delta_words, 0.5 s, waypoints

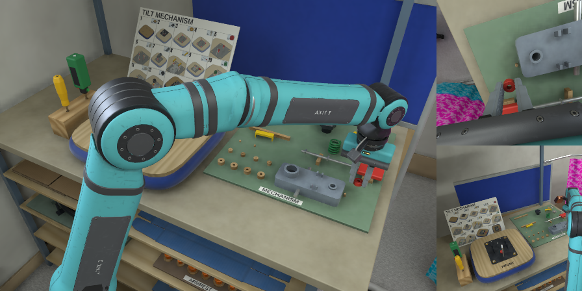R 352 678 699, 0 100 0, -86 0 50, 21. Base. Camera 739, -1 63 78, 100 1 0

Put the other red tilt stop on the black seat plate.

R left 170 up 40 away 113 tipaway 0 close 4 B500500500
